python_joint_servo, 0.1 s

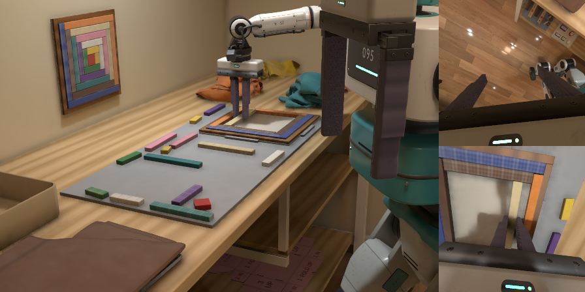R joints 74 109 -79 103 -87 85 -58, 264 -594 35, -1 -1 -100, 79 -61 0, 20. L joints -4 125 21 89 126 -104 11, 369 450 301, 0 0 -100, 0 -100 0, 128. Torso joints 272. Base. Camera 620 998 507, -17 -93 -33, -98 19 -2
right.servo_j([1.291, 1.905, -1.388, 1.796, -1.510, 1.477, -1.012])
right.gripper.move(0.020)
left.servo_j([-0.078, 2.182, 0.371, 1.551, 2.195, -1.807, 0.199])
left.gripper.move(0.128)
torso.move(0.272)
base.move(0.000, 0.000, 0.000)

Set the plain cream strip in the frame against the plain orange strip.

right.servo_j([1.290, 1.909, -1.401, 1.786, -1.496, 1.458, -1.030])
right.gripper.move(0.030)
